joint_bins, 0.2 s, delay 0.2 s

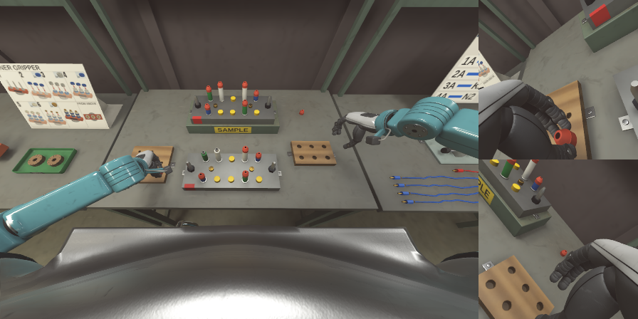R joints 64 80 -80 116 56 -43 37, 438 -358 193, 0 0 -100, 98 20 0, 45, tips 15 17 124, 24 76 125, 7 76 125. L joints 10 58 -43 130 8 -83 83, 356 299 104, 0 0 -100, -91 -42 0, 16, tips 15 -31 124, 24 -61 125, 7 -62 125. Torso joints 446. Base. Head 0 60. Camera 96 0 636, 50 0 -87, 0 -100 0

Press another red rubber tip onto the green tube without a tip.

128 128 128 128 128 128 128 119 128 128 128 128 128 128 128 128 128 148 119 119 123 141 134 103 2 128 128 128 128 128 128 128 128 128 128 128 128 128 128 128
